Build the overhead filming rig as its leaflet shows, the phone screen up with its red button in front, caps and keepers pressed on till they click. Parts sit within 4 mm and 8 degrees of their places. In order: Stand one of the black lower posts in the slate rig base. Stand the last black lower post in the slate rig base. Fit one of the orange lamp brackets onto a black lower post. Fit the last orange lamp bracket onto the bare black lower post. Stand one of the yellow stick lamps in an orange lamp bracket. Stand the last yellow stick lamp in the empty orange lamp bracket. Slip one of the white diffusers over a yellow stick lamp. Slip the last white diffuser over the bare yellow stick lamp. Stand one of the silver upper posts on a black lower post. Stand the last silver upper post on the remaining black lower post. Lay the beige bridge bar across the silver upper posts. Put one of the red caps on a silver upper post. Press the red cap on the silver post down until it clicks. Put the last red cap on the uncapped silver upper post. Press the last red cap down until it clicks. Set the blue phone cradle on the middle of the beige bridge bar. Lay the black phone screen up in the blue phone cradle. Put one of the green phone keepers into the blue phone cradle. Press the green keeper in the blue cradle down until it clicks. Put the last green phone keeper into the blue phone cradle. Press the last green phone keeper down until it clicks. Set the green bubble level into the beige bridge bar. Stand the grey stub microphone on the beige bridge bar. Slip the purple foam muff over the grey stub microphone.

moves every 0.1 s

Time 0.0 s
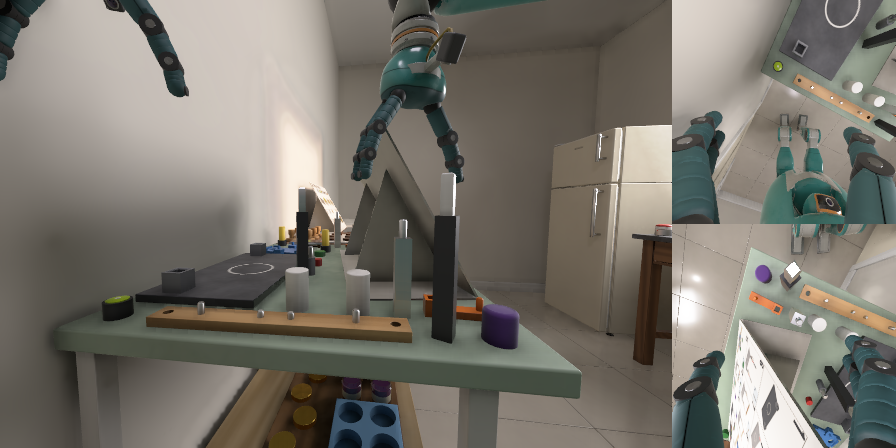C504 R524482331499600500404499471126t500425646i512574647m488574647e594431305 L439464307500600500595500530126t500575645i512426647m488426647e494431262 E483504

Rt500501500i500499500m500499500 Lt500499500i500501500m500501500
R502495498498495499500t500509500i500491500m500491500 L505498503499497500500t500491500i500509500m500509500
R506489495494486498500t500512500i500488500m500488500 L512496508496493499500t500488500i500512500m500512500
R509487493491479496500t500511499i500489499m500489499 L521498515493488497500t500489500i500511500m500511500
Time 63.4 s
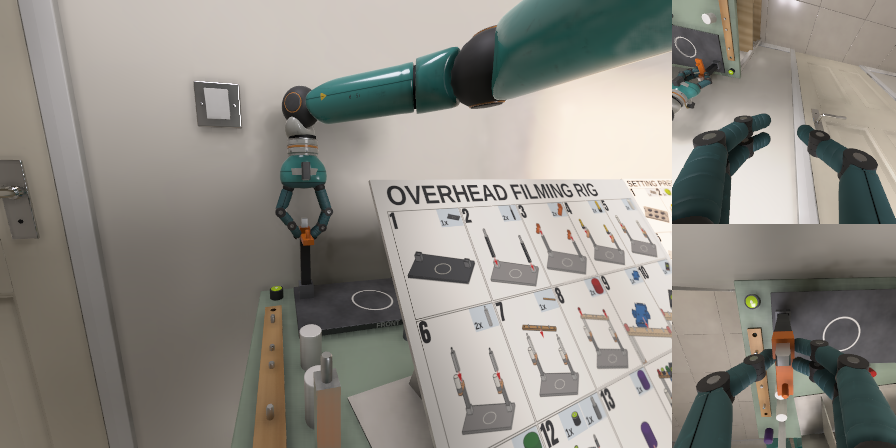C510 R483521369500600498597501523016t500483644i512517646m488516646e550460339 L414429307485590540407500464028t500523645i512478647m488478647e465424244 E454511

hold
R500502500
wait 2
R500500500t500504499i500496499m500497499
R500499500t500500501i500500501m500500501
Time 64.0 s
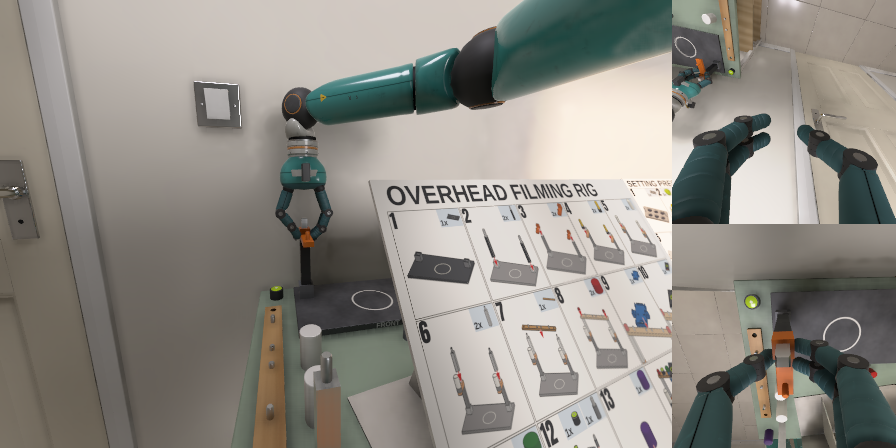C510 R483521369500600498597501523016t500483645i512517646m488516646e550460339 L414429307485590540407500464028t500523645i512478647m488478647e465424245 E454511

Rt500499500i500502500m500501500
R500497500t500498500i500503500m500503500
R500488500t500496499i500504499m500504499
R502477500500501500500t500493500i500506500m500506500
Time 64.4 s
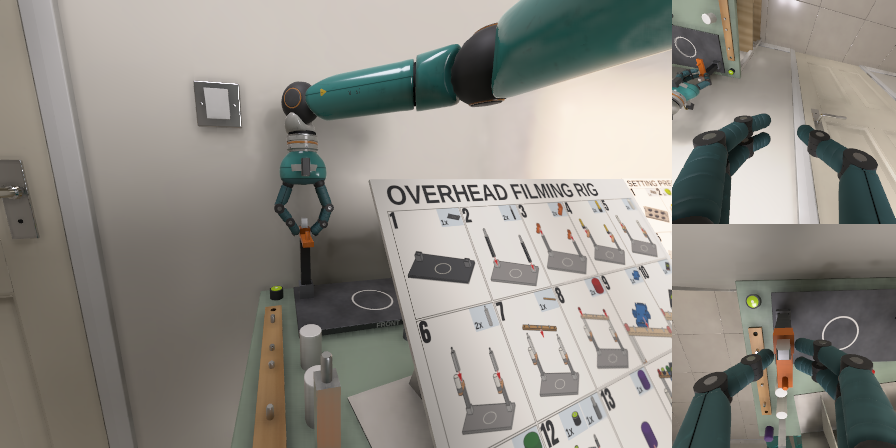C510 R483517369500600498597501523023t500480645i512520646m488520646e550459339 L414429307485590540407500464028t500523645i512478647m488478647e465424244 E454511

R509473499501505500500m500506500
R519475496501510499500t500496501i500504501
R535480494501514499500m500503501
R549485492501516499500t500498500
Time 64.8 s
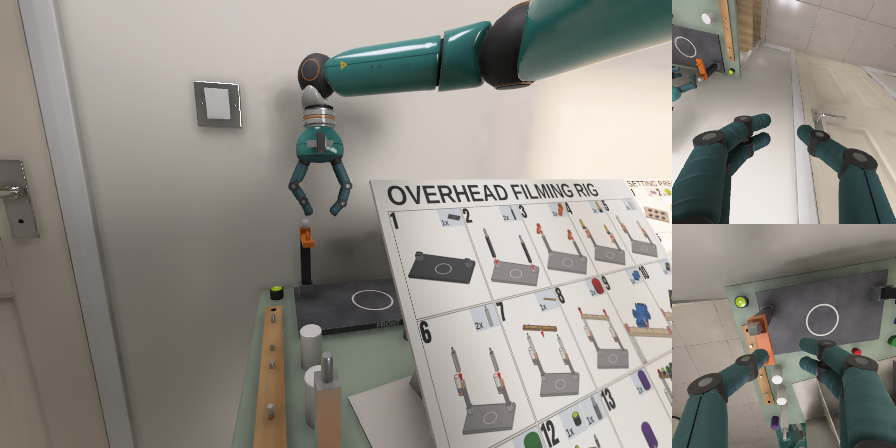C510 R494507367501600500600499507033t500474645i512525647m488525646e559454338 L414429307485590540407500464028t500523645i512478647m488478647e465424244 E454511

R557492490500515499500t500499500
R560499489500512499500
R561503489500510499500
R560506489500510499500
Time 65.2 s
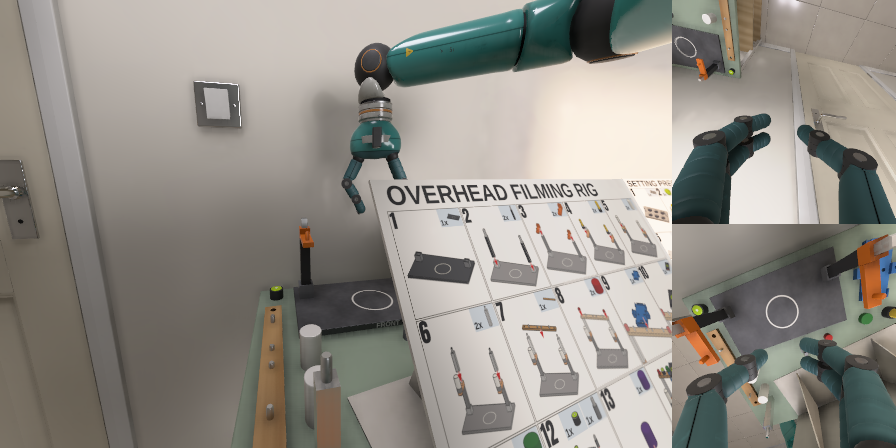C510 R520507363502600500599498489035t500474645i512525647m488526647e583449330 L414429307485590540407500464028t500523645i512478647m488478647e465424244 E454511

R560508490499509499500
R560511491499508499500
R560514492500506499500
R559516494500504500500
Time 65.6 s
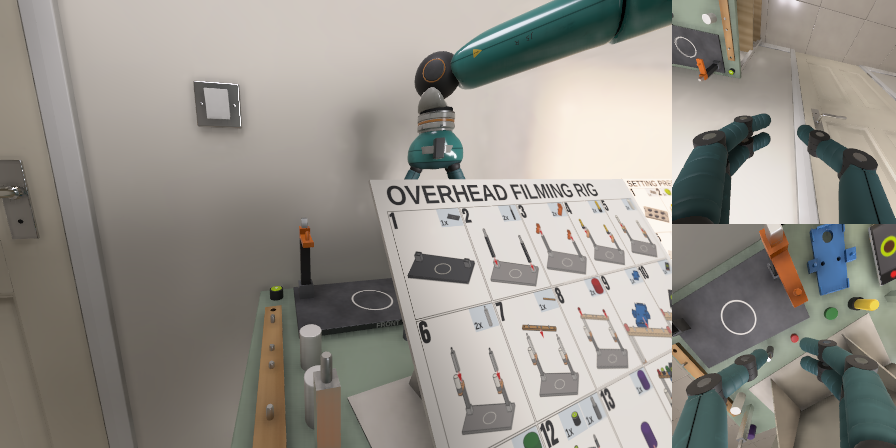C510 R546513359503600500598497478035t500474645i512525647m488526647e600442316 L414429307485590540407500464028t500523645i512478647m488478647e465424244 E454511

R558519495e526489468
R557521497500501500500
R556523499
R554525500500501500500
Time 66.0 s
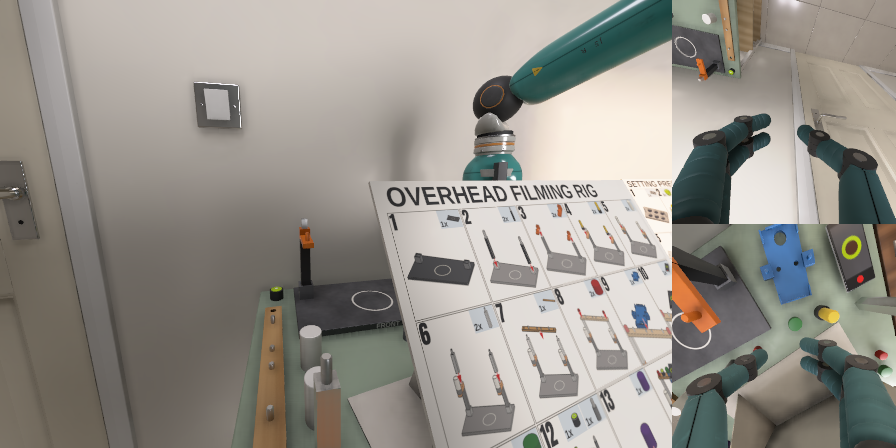C510 R570522359502600500597498477035t500474645i512525647m488526647e609438303 L414430307485590540407500464028t500523645i512478647m488478647e465425244 E454511

R547525500
R542524501500502500500
R533523501500503500500
R525522501500504500500e501505502
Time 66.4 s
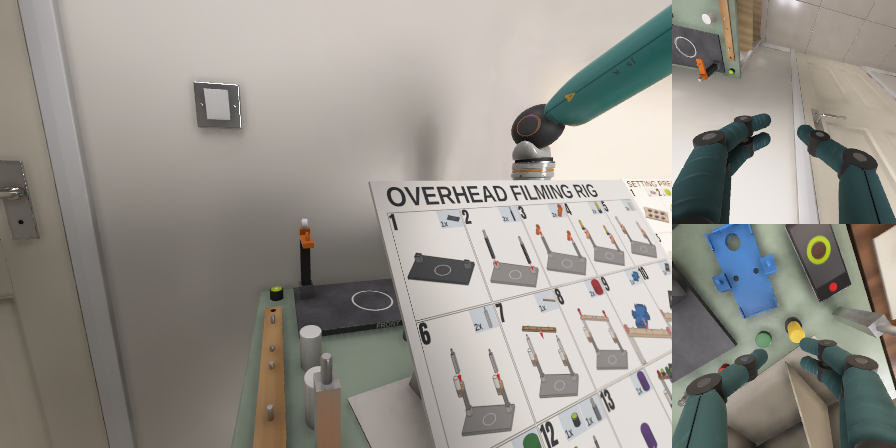C510 R587533359501600500596499473035t500474645i512525647m488526647e611437300 L414429307485590540407500464028t500523645i512478647m488478647e465425244 E454511

R517520501499504499500
R509516502
R504510501500501499500
hold
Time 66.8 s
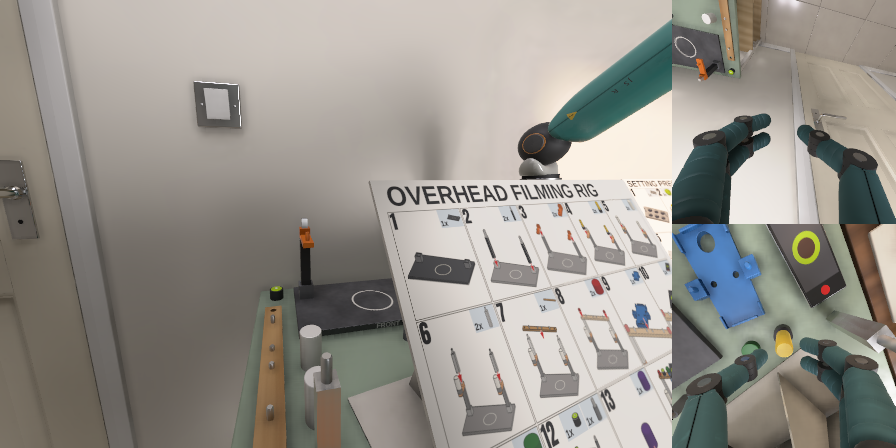C510 R591539360502600499595497470035t500474645i512525647m488526647e611438302 L414429307485590540407500464028t500523645i512478647m488478647e465424244 E454511

hold
hold
R499509500
R499518499
R499519499
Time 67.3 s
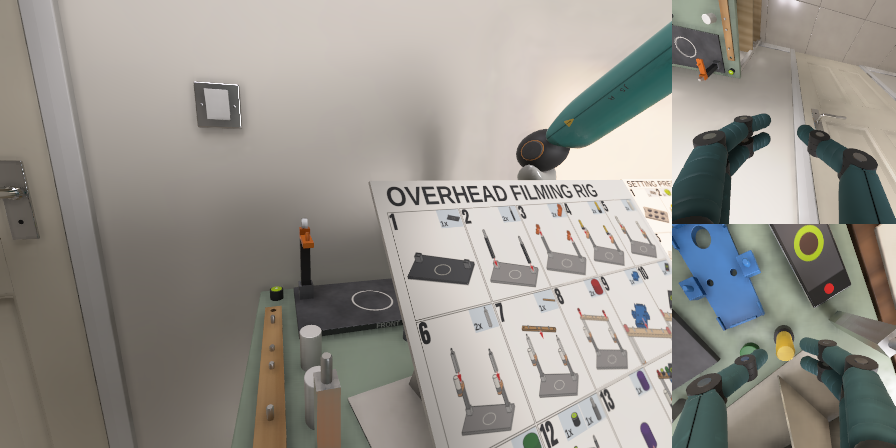C510 R590543359503600499595497470035t500474645i512525647m488526647e610439304 L414429307485590540407500464028t500523645i512478647m488478647e465424244 E454511

R499515499
R499509499
hold
hold
Rt500504500i500495500m500495500
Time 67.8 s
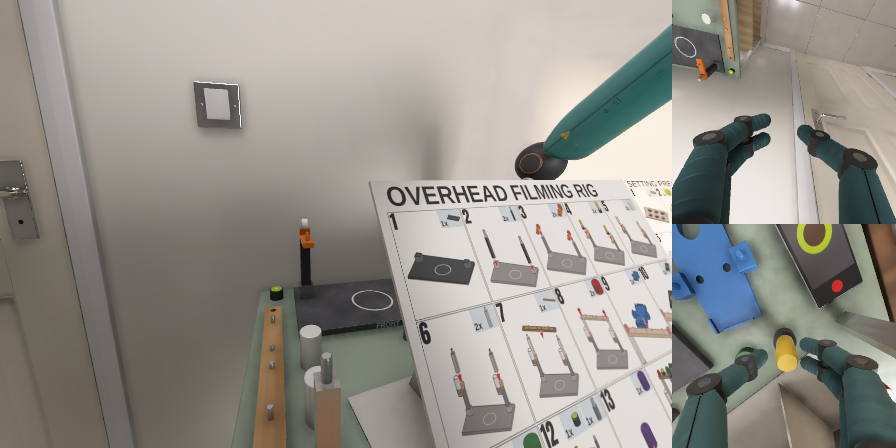C510 R590547359503600499595497470035t500474645i512525647m488526647e608440306 L414429307485590540407500464028t500523645i512478647m488478647e465424244 E454511

Rt500511500i500489500m500489500
Rt500503499i500497499m500497499
Rt500502500i500497500m500497500
Rt500501500i500498500m500498500
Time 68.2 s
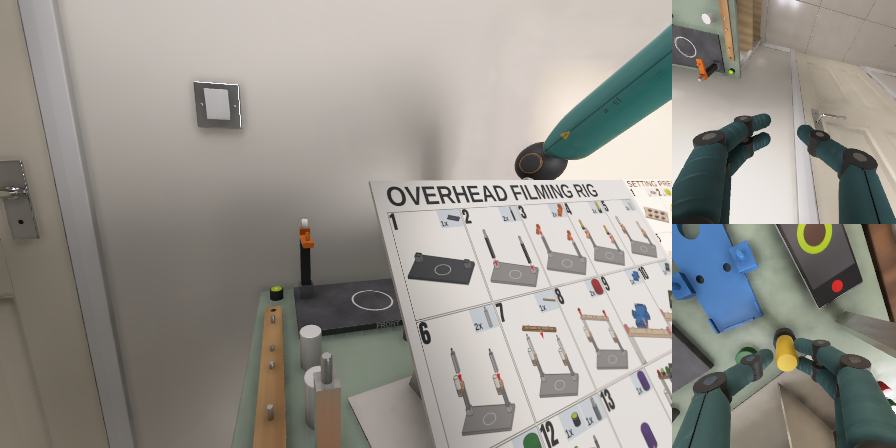C510 R590547359503600499595497470023t500479645i512519646m488519646e608440306 L414429307485590540407500464028t500523645i512478647m488478647e465424244 E454511

Rt500507499i500494499m500494499
Rt500502500i500497500m500497500
Rt500501499i500498499m500498499
Rt500506498i500494498m500495498
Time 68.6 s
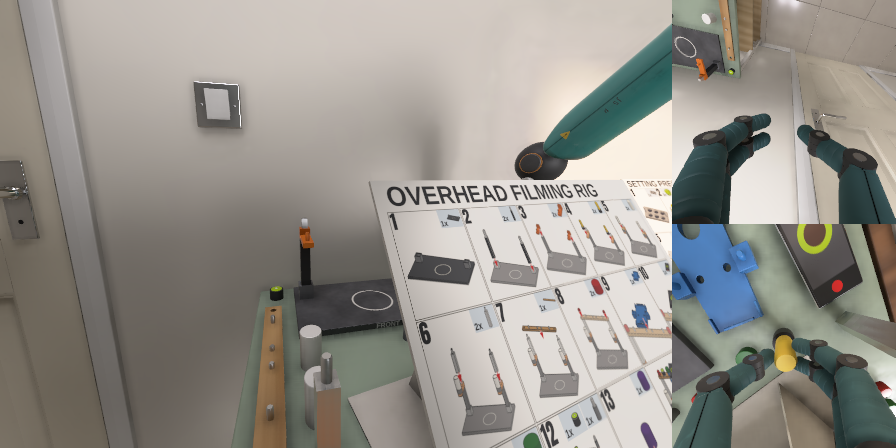C510 R590547359503600499595497470017t500482645i512516647m488516646e608440306 L414429307485590540407500464028t500523645i512478647m488478647e465424244 E454511

Rt500511496i500491497m500492497
R500498501t500511496i500491497m500492497
R498488501t500511496i500491497m500492498
R495477503
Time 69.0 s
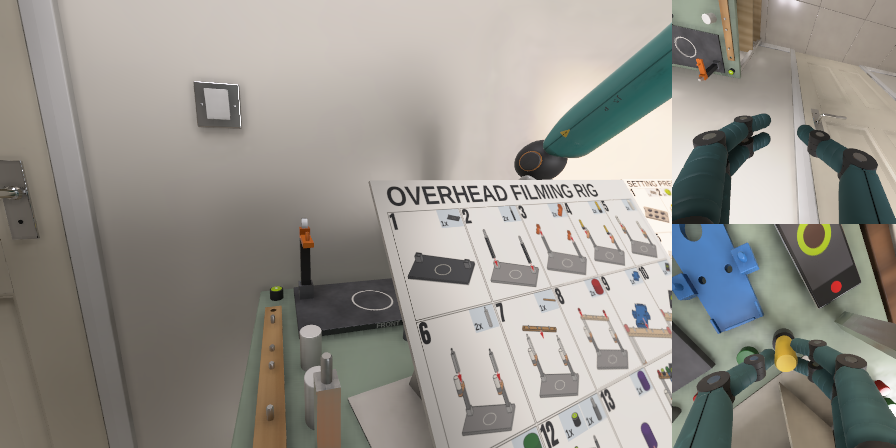C510 R589545359503600499595497470014t500484644i512515646m488514646e609440305 L414429307485590540407500464028t500523645i512478647m488478647e465424244 E454511

R487469508500501501500
R477465514m500492497
R468460518e499503504
R463456519501500500500
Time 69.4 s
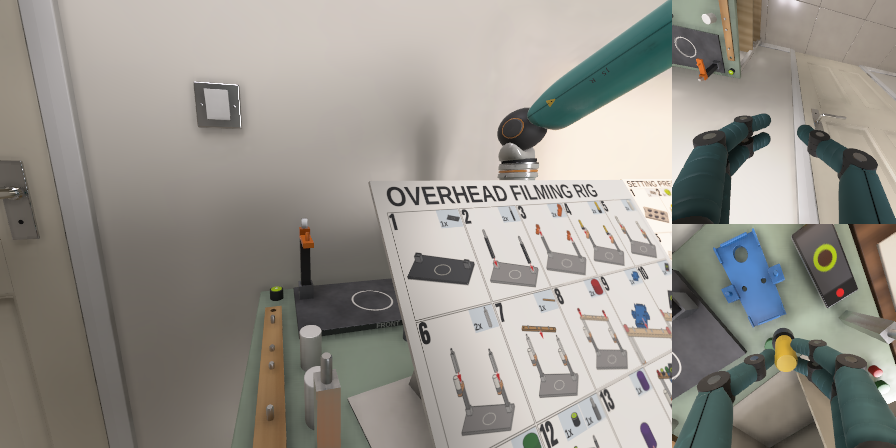C510 R580530364502600499595498469014t500484644i512515646m488514646e609439304 L414429307485590540407500464028t500523645i512478647m488478647e465425244 E454511

R461453519
R463453516
R465456513
R467461510501500501500
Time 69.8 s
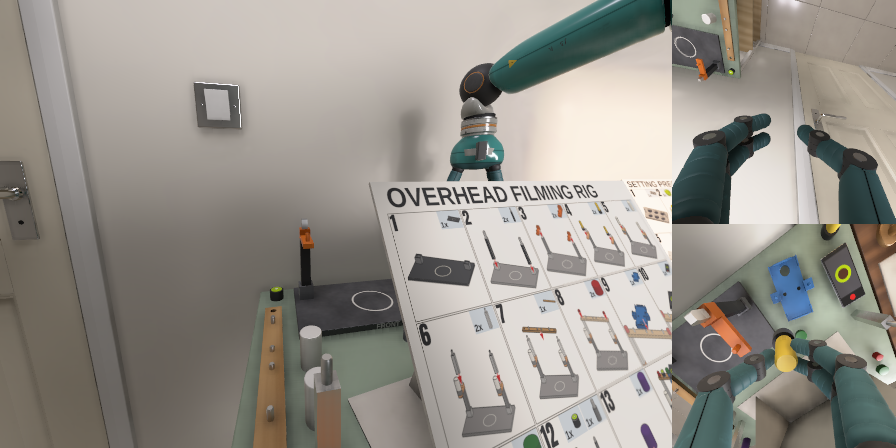C510 R564509371501600500595499470014t500484644i512515646m488514646e605441310 L414430307485590540407500464028t500523645i512478647m488478647e465425244 E454511

R469470507
R471479505501500501500
R477494504
R484505502
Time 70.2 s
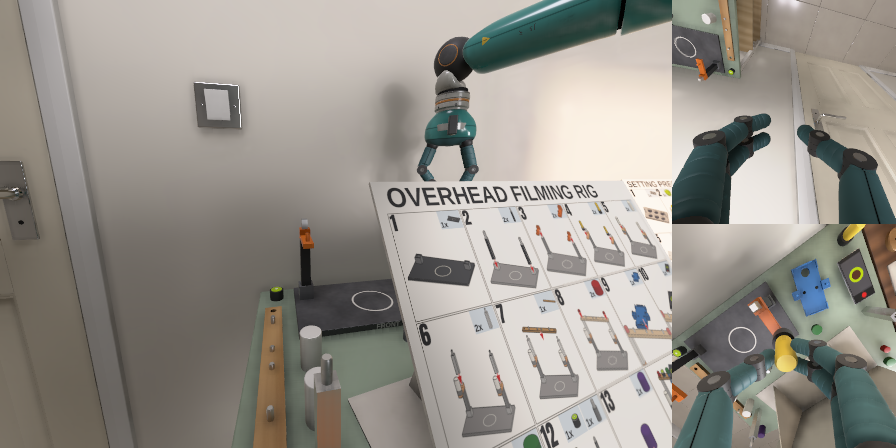C510 R553500373500600502595500470014t500484644i512515646m488514646e601442315 L414430307485590540407500464028t500523645i512478647m488478647e465425244 E454511

R492506501
hold
hold
hold
R500501500
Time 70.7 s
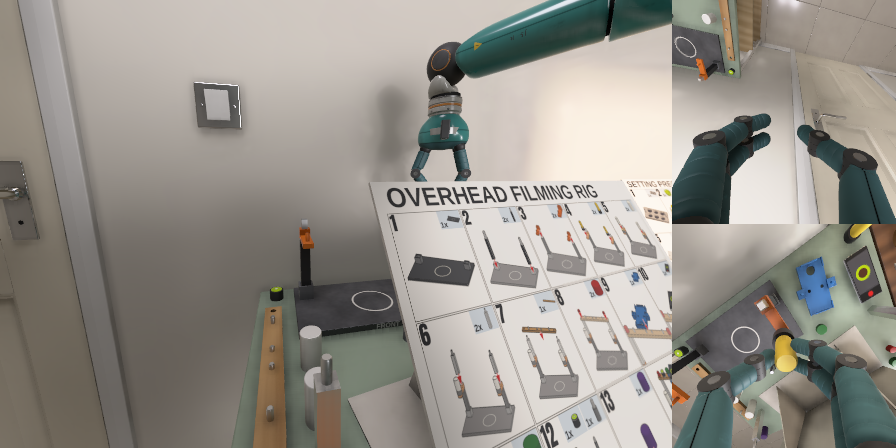C510 R550502374500600502595501470014t500484644i512515646m488514646e599443316 L414430307485590540407500464028t500523645i512478647m488478647e465425244 E454511

R500502501499500499500
R500503502498500498500
R500504502498500497500
R500504501
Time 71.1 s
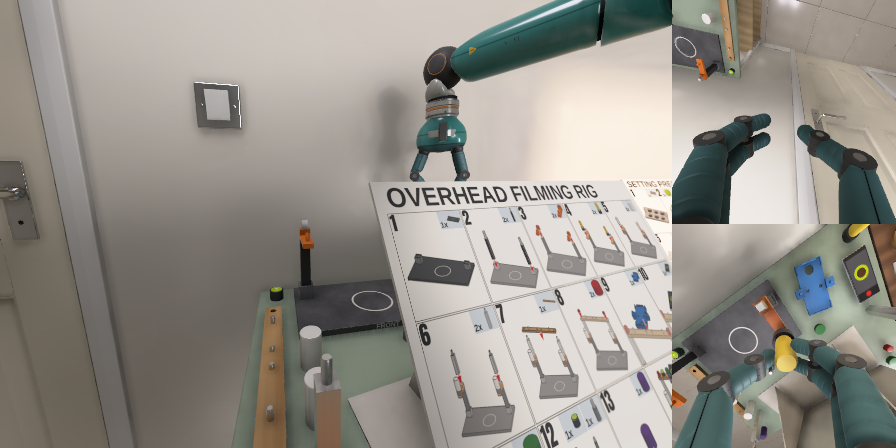C510 R550503374503600499595497469014t500484644i512515646m488514646e598443318 L414430307485590540407500464028t500523645i512478647m488478647e465425244 E454511

R500504500
R500505500
R500505500
R500505500
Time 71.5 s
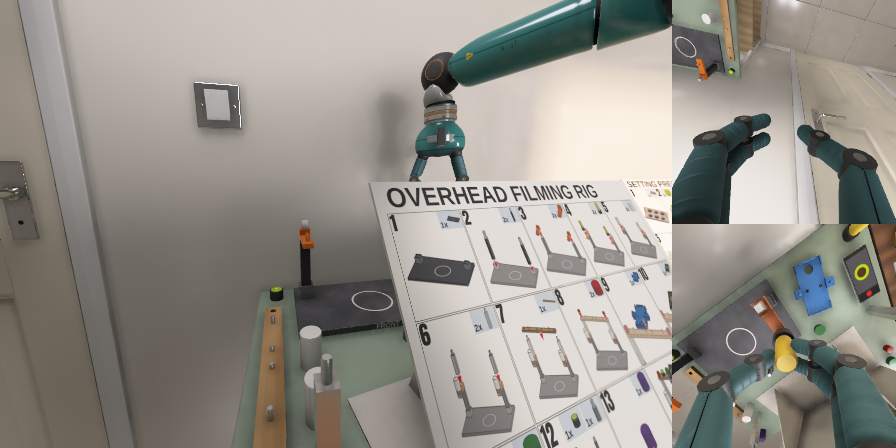C510 R550505374503600499595497470014t500484644i512515646m488514646e598444319 L414430307485590540407500464028t500523645i512478647m488478647e465425244 E454511

R500505500
R500505500
R500505500
R500505500
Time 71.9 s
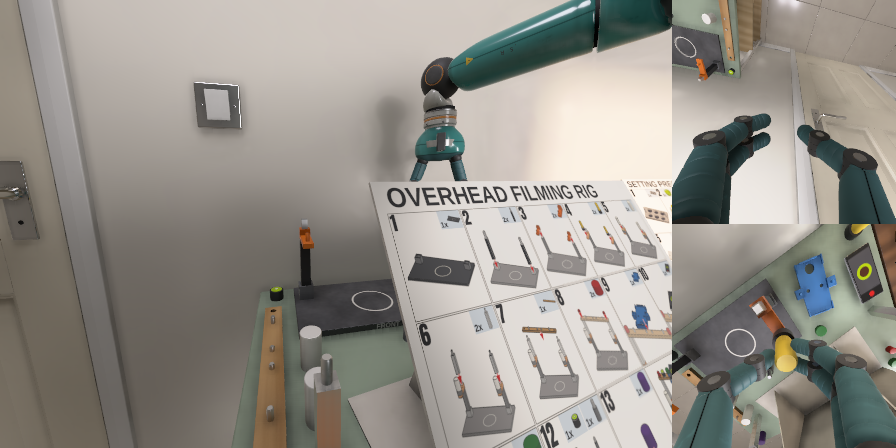C510 R550507374503600499595497470014t500484644i512515646m488514646e598444319 L414430307485590540407500464028t500523645i512478647m488478647e465425244 E454511

R500505500
R500504500
hold
hold
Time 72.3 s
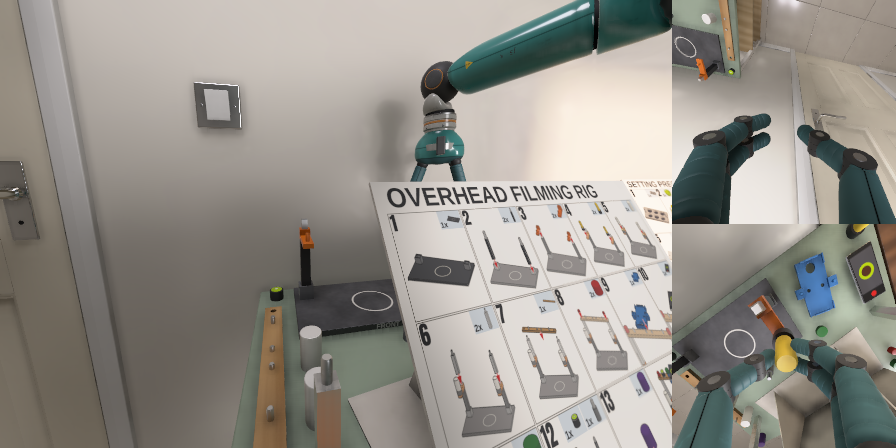C510 R550509374503600499595497470014t500484644i512515646m488514646e597444319 L414430307485590540407500464028t500523645i512478647m488478647e465425244 E454511

hold
Rt500505498i500495498m500496498
R500500500t500499500i500499500m500499500
Rt500498500i500502500m500501500
Rt500498500i500503500m500503500
Rt500497500i500504500m500504500
Rt500493500i500508500m500509500
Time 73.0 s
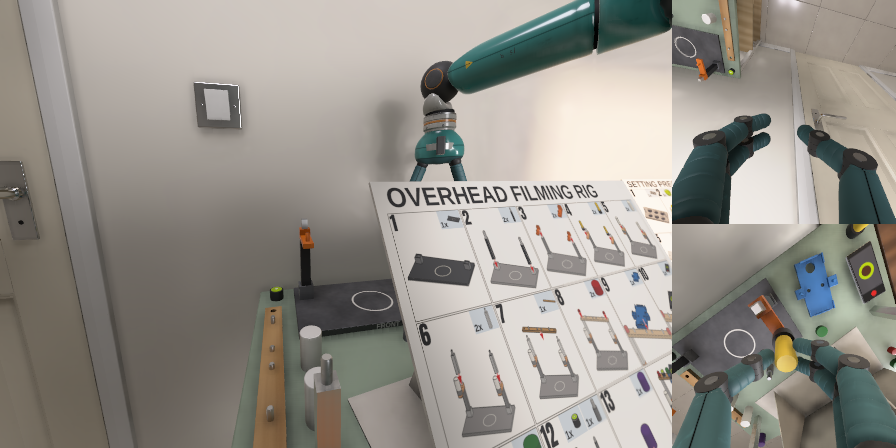C510 R550509374503600499595497470020t500481645i512518646m488517646e598444319 L414430307485590540407500464028t500523645i512478647m488478647e465425244 E454511

Rm500508500
Ri500505500
Rt500498500
Rt500499501
Rt500499501
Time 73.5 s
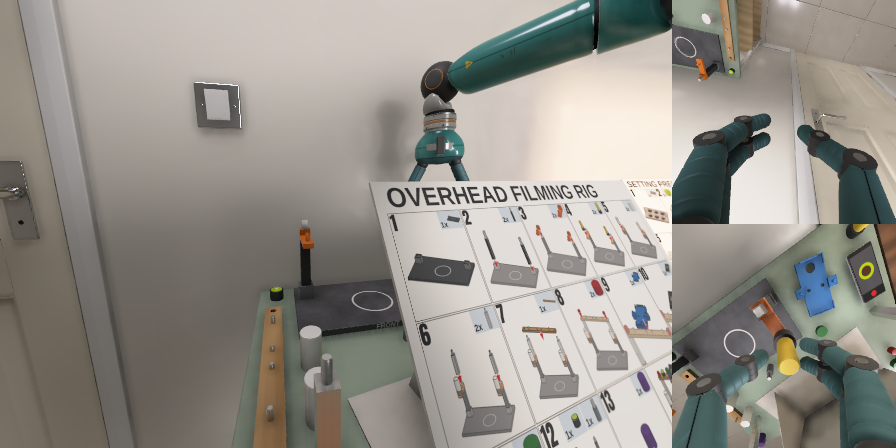C510 R550509374503600499595497469034t500474645i512525646m488525646e598444319 L414430307485590540407500464028t500523645i512478647m488478647e465425244 E454511

R500499500
hold
R500499500
R500492500
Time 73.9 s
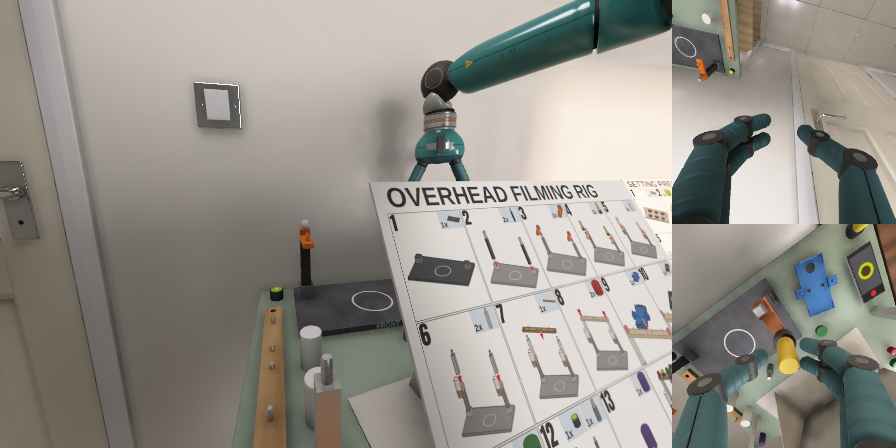C510 R550508374503600499595497470034t500474646i512525646m488525646e598444319 L414430307485590540407500464028t500523645i512478647m488478647e465425244 E454511

R500481501
R501476501501508499500
R503479500503521499500
R508484500504531499500
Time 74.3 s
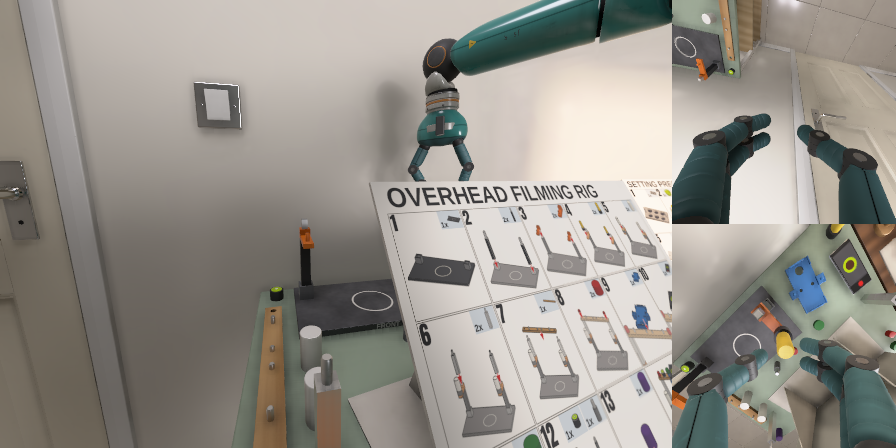C510 R552499374504600501587497451034t500474646i512525646m488525646e598443318 L414430307485590540407500464028t500523645i512478647m488478647e465425244 E454511

R514488500505535500500
R523491500505535502500
R537495501504536504500e519495479
R548502503503536507500e522496474
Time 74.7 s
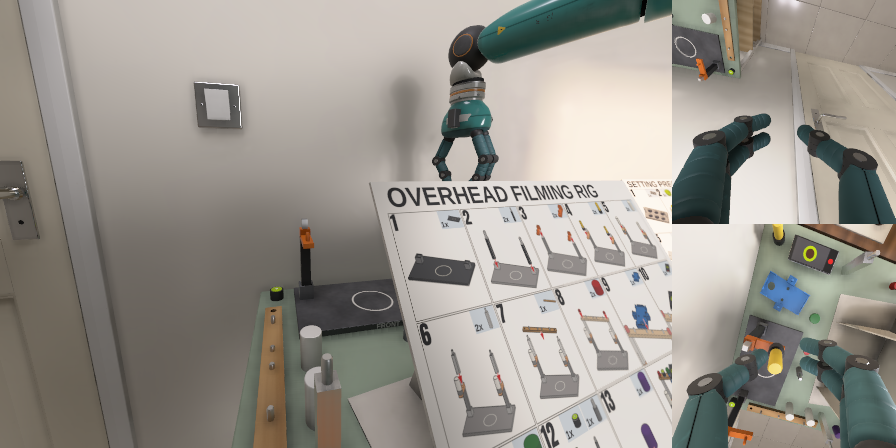C510 R564496375502600505549504413034t500474646i512525646m488525646e604441312 L414430307485590540407500464028t500523645i512478647m488478647e465425244 E454511

R554510505502535510500
R556518508502535511500
R553524511502535512500
R550529516501535512500
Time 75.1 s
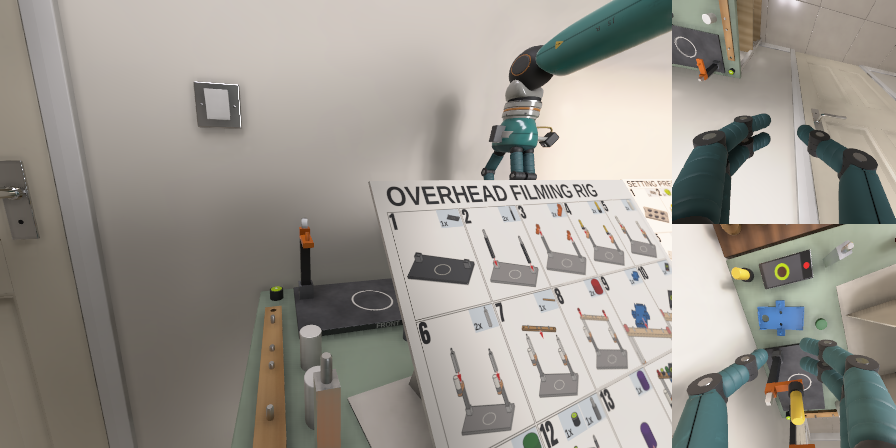C510 R587504379488599510497510401034t500474646i512525646m488525646e611439302 L414429307485590540407500464028t500523645i512478647m488478647e465424245 E454511

R545533521500535513500
R539536526499535513500
R532538531497535513500
R525537533495534511500
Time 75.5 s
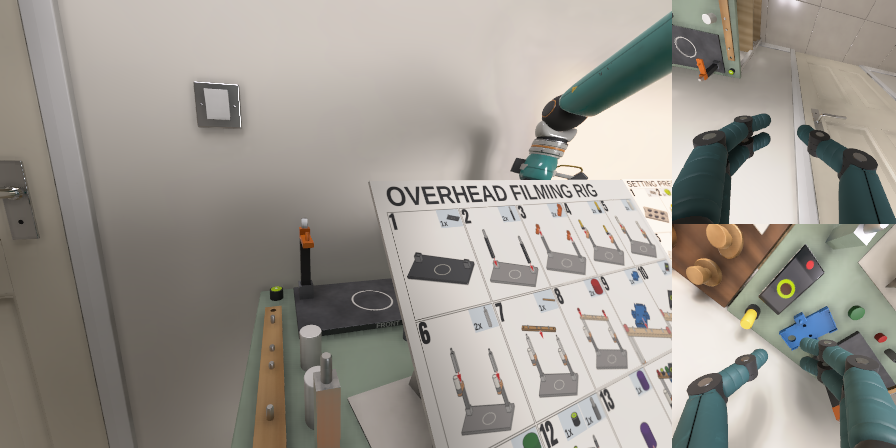C510 R602520392475596516447500416034t500474646i512525646m488525646e607443309 L414429307485590540407500464028t500523645i512478647m488478647e465424245 E454511

R518532531495532508500
R512527529496532506500
R508523525496533503500
R505521520497535500500
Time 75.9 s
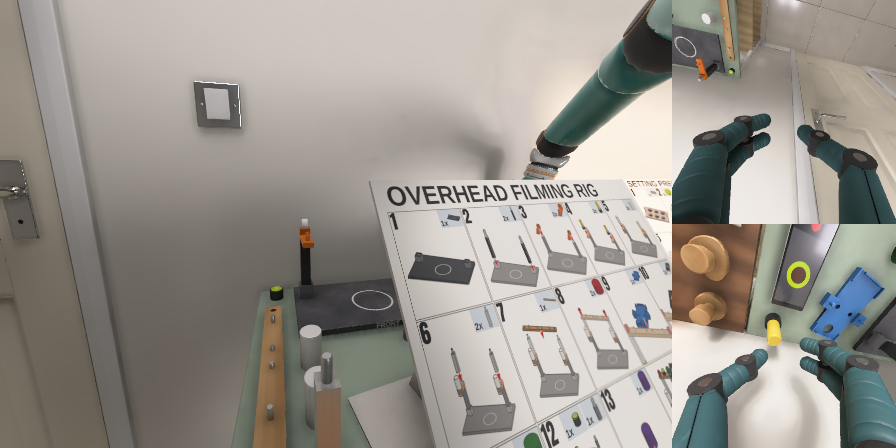C510 R607531403476595521414489451034t500474646i512525646m488525646e595454324 L414429307485590540407500464028t500523645i512478647m488478647e465424244 E454511

R502517514498536497500
R500513509498534495500
R499512506499530493500
R498511504500524494500
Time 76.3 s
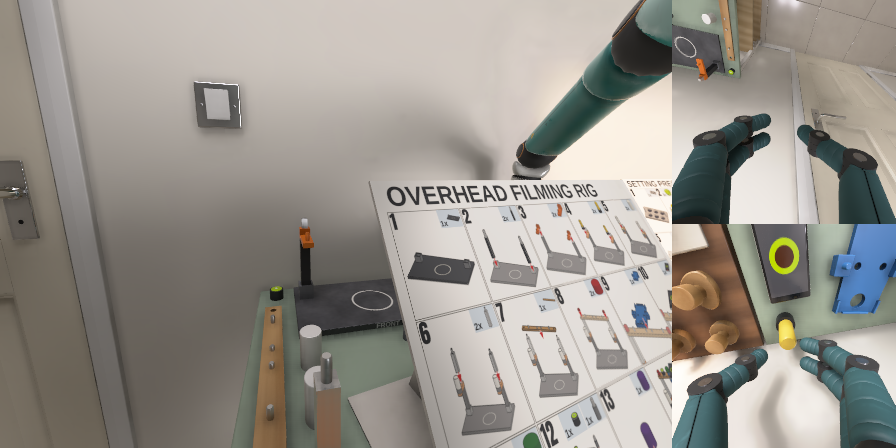C510 R607537407495597525400495496034t500474646i512525646m488525646e593454325 L414429307485590540407500464028t500523645i512478647m488478647e465424244 E454511

R499506502501513497500
hold
hold
hold
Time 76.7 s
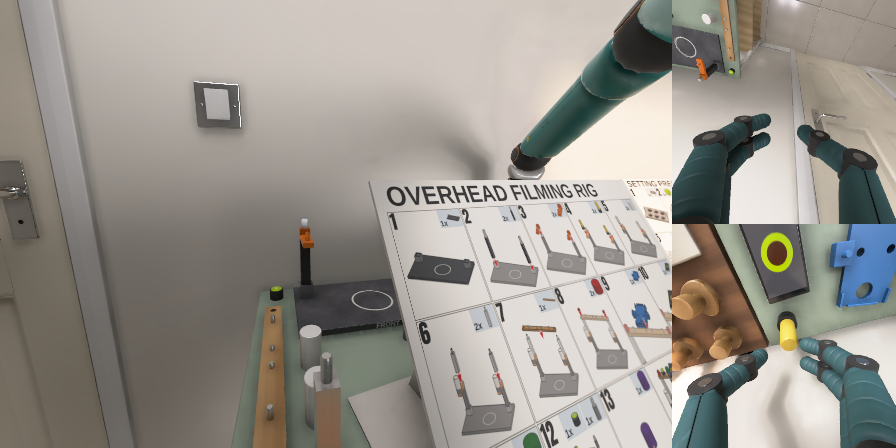C510 R608538407498597526400497504034t500474646i512525646m488525646e593453325 L414429307485590540407500464028t500523645i512478647m488478647e465424244 E454511

R497510501
R495519501
R497522501500500499500
R499517500
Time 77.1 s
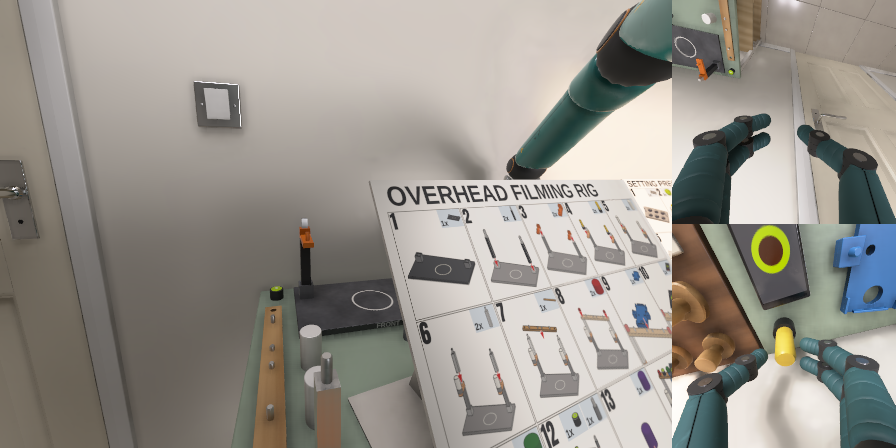C510 R606545408499597526400498503034t500474646i512525646m488525646e591456327 L414429307485590540407500464028t500523645i512478647m488478647e465424244 E454511

R500510499
hold
hold
hold
Rt500509500i500492500m500493500
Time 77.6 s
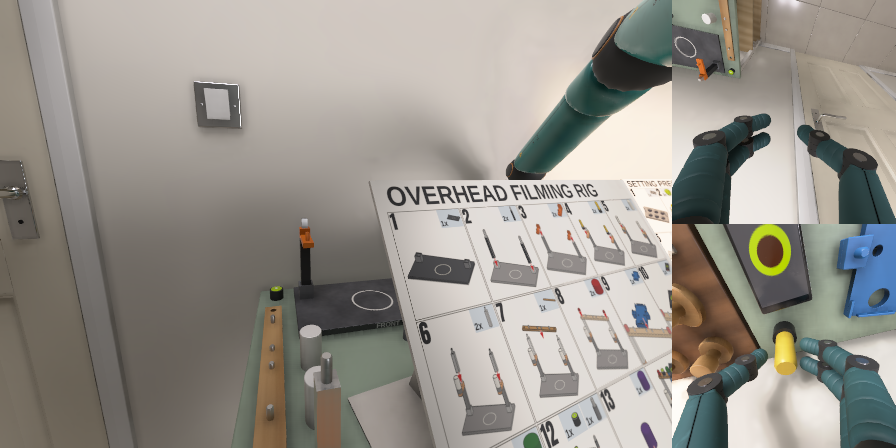C510 R606547408499597526400498503034t500474646i512525646m488525646e590458328 L414429307485590540407500464028t500523645i512478647m488478647e465424244 E454511

Rt500502499i500499500m500500501
Rt500506498i500496499m500496499
Rt500505500i500495500m500495500
Rt500503500i500496500m500495500
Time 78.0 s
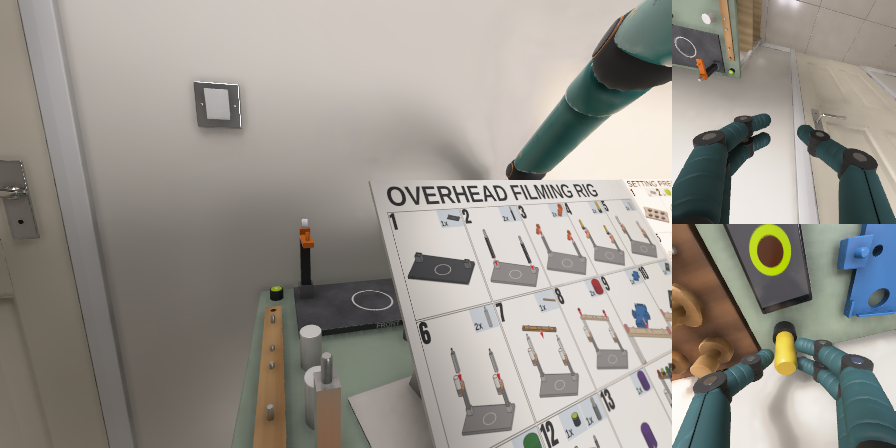C510 R606547408499597526400498503021t500481645i512519646m488519646e590458328 L414429307485590540407500464028t500523645i512478647m488478647e465424244 E454511

Rt500503501i500496501
Rt500503500i500496500m500496500
Rt500504499i500497499m500497499
Rt500508497i500494498m500495498
Rm500495498
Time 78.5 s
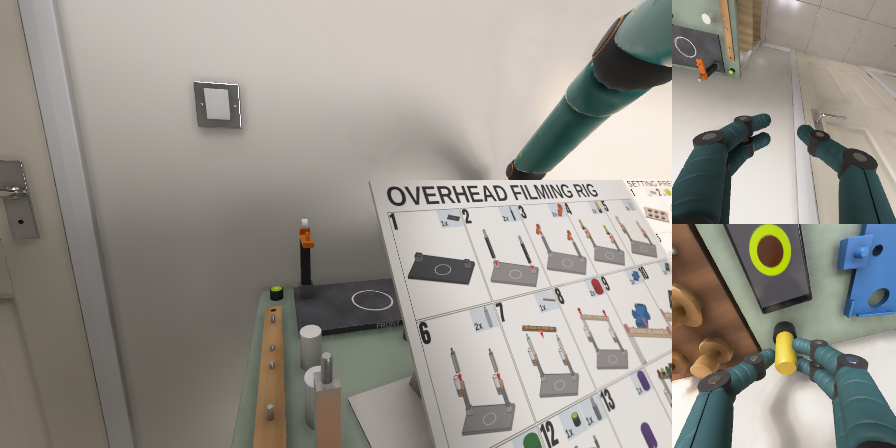C510 R606547408499597526400498503016t500483645i512516646m488516646e590458328 L414429307485590540407500464028t500523645i512478647m488478647e465424244 E454511

R500494500t500508497i500493498m500494498
R498483499500499500500
R492474493500494500500
R484470484500488500500
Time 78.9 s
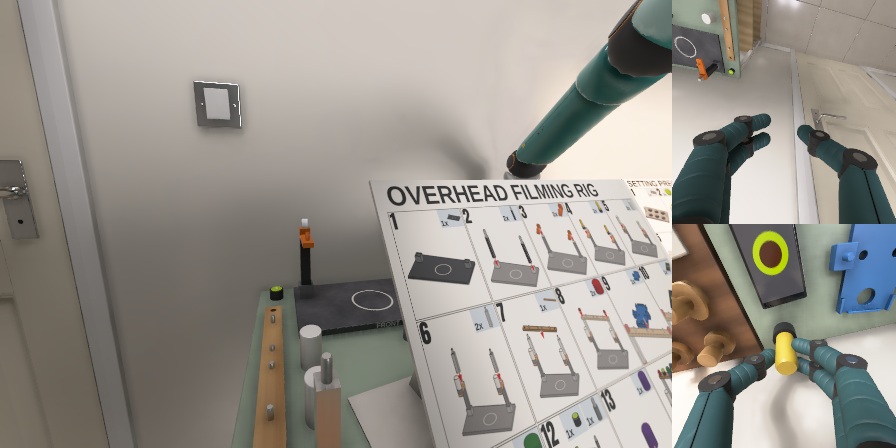C510 R605541406498597526400498500015t500484645i512516646m488516646e594453324 L414429307485590540407500464028t500523645i512478647m488478647e465424244 E454511

R476469475500482501500
R468468468500478501500t500509497
R464469464500477500500t500510496i500492497m500493498e528483465
R462471462499478500500t500511496i500491497m500492498e522486468
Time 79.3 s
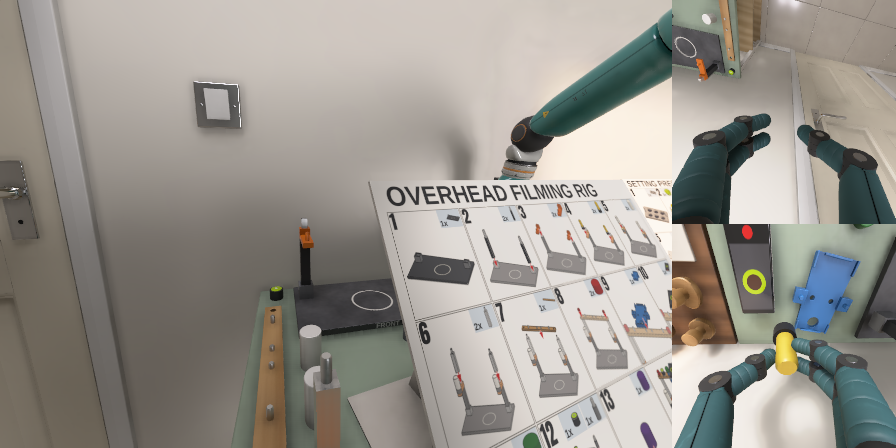C510 R592527393490596525404498470014t500484645i512516646m488516646e607445309 L414429307485590540407500464028t500523645i512478647m488478647e465424244 E454511

R461474460499480500500m500492497e518490472
R459475460499482500500t500511495i500490496m500491497e515493474
R459476459499484500500e512493477
R458477459499487500500e509495482
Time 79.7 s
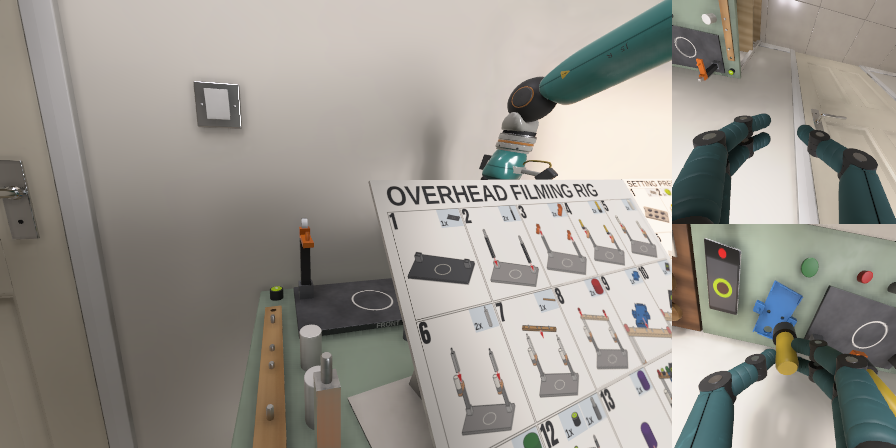C510 R575516376485596522416499446014t500485645i512516646m488515646e614441298 L414429307485590540407500464028t500523645i512478647m488478647e465424244 E454511

R456478461499488500500e506496487
R454479464499489500500e502498494
R451479471499489501500e497499505
R446480478499488501500e491501517
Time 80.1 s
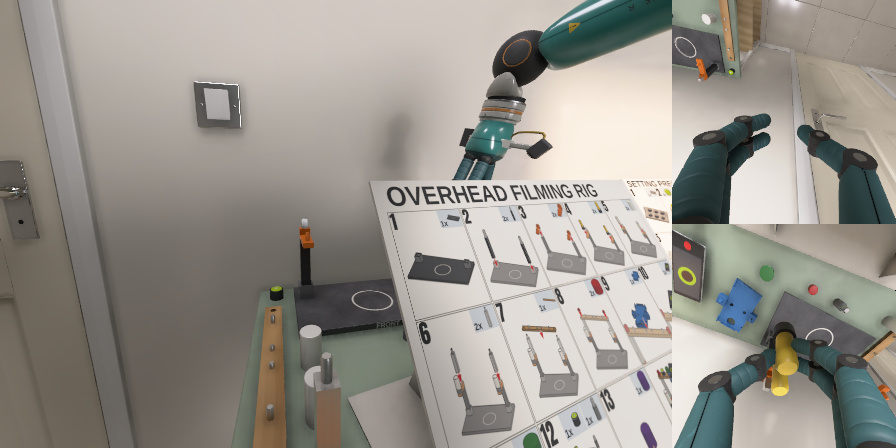C510 R556506361482596519426500433014t500485644i512516646m488515646e616440295 L414430307485590540407500464028t500523645i512478647m488478647e465425245 E454511

R442483486499487500500t500509497i500492497m500493498e484503529
R440487494499486500500t500507498i500493498m500495498
R438489499499484501500
R438491502499483501500t500508497
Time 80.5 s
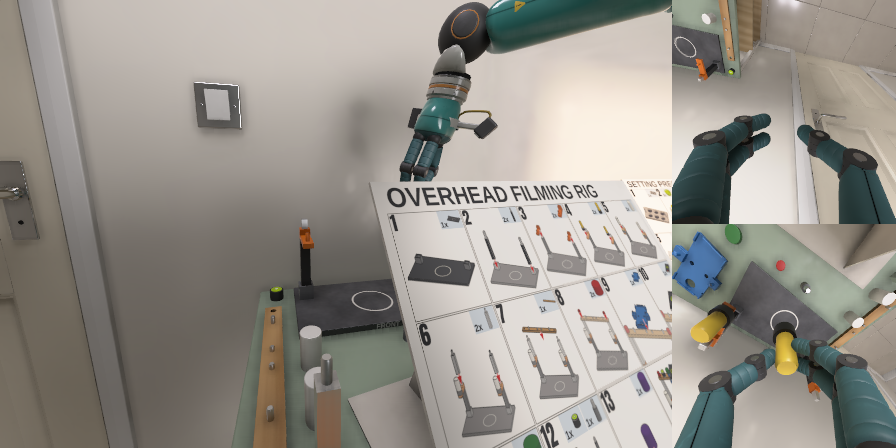C510 R530500357479597514442499418014t500484645i512516646m488515646e606441309 L414430307485590540407500464028t500523645i512478647m488478647e465425244 E454511

R439492504500482500500
R440493506500480500500
R443495506500478500500
R449498506501477501500
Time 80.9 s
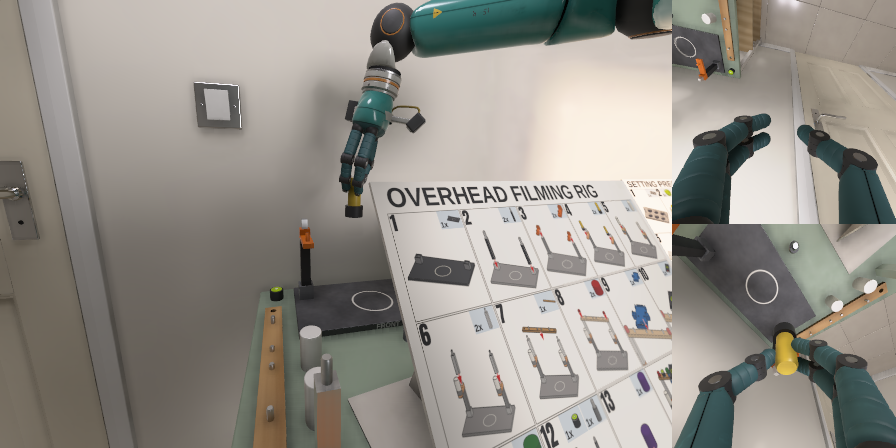C510 R504497358476597507469499405014t500484645i512516646m488515646e587445326 L414430307484590540407500464028t500523645i512478647m488478647e465425244 E454511

R456501505501475501500
R463504505500471501500
R472508504500472500500e472506512
R482513502501477500500e481504507
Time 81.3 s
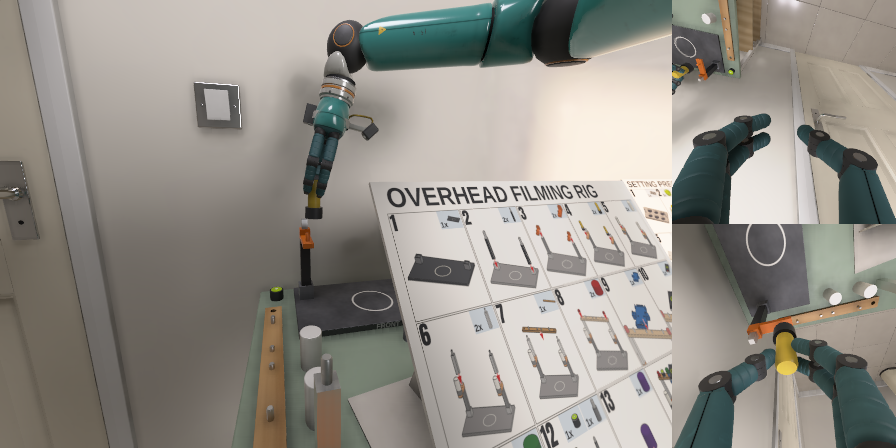C510 R488498360474597497509499400014t500484645i512516646m488515646e572448334 L414430307484590540407500464028t500523645i512478647m488478647e465425244 E454511

R491511501501484501500
hold
hold
R500500500500500500500
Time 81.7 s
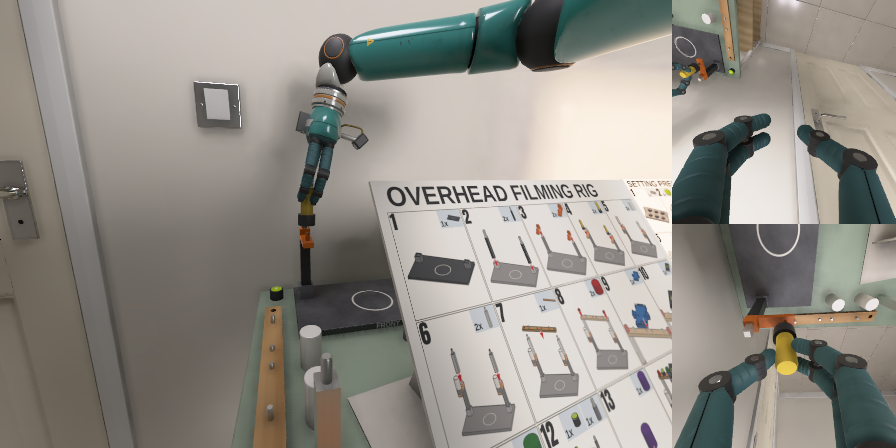C510 R485501360474596494523500403014t500484645i512516646m488515646e569449335 L414429307485590540407500464028t500523645i512478647m488478647e465424244 E454511

hold
hold
R500501500500500499500
R500502500500500498500
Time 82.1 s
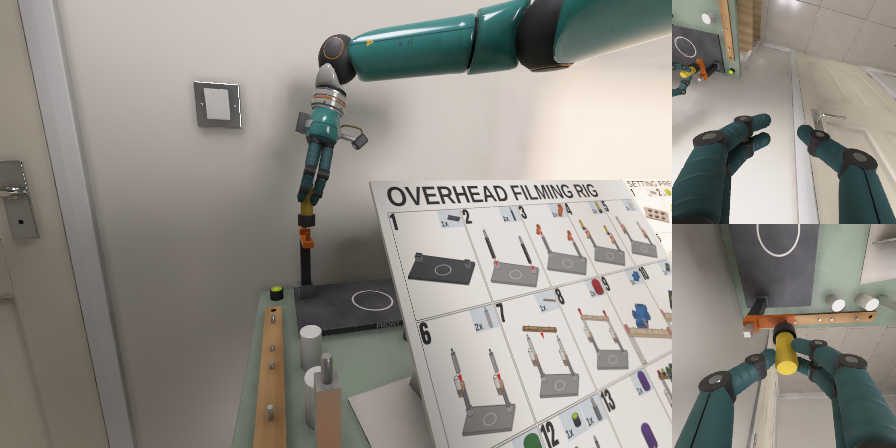C510 R485501360475597494523500403014t500484645i512516646m488515646e569449335 L414429307485590540407500464028t500523645i512478647m488478647e465424244 E454511

R499504500499500497500
R498505500499500496500
R498505500499500497500
R500505500
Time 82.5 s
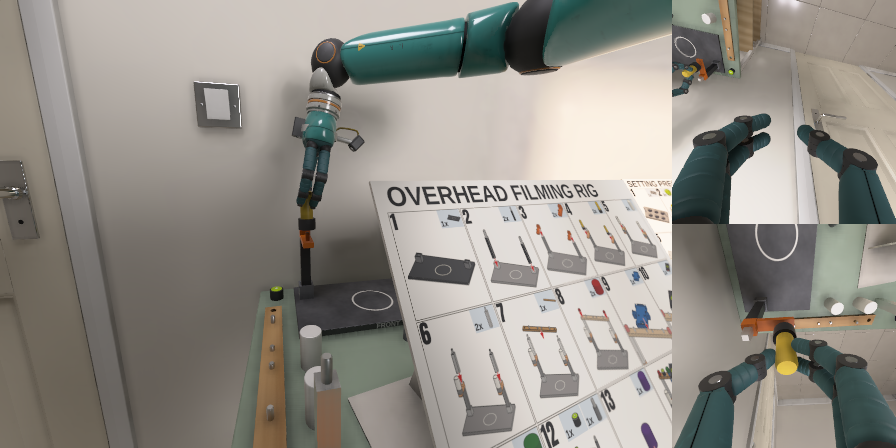C510 R485503360479598493523498403014t500484645i512516646m488515646e566450336 L414429307485590540407500464028t500523645i512478647m488478647e465424244 E454511

R501505499
R500505499
R500505500
R500505500
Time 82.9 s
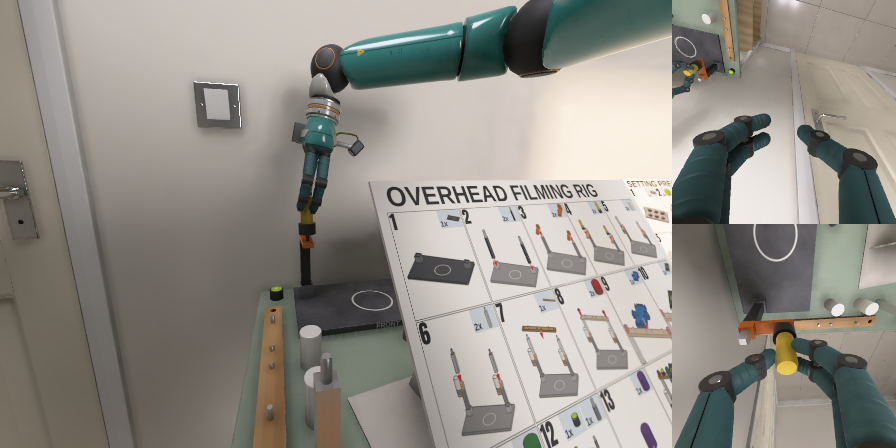C510 R485505360480598492523497403014t500484645i512516646m488515646e566451336 L414429307485590540407500464028t500523645i512478647m488478647e465425244 E454511

R500505500
R500505500
R500505500
R500505500
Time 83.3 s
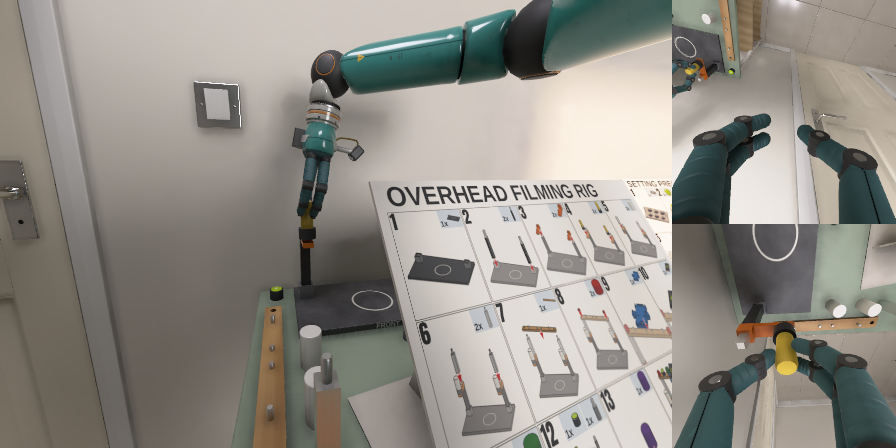C510 R485508360479598492523497403014t500484645i512516646m488515646e566451336 L414429307485590540407500464028t500523645i512478647m488478647e465424244 E454511

R500504500
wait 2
Rt500506498i500495498m500496499
Rt500502500i500498500m500499500
Rt500499500i500501500m500501500
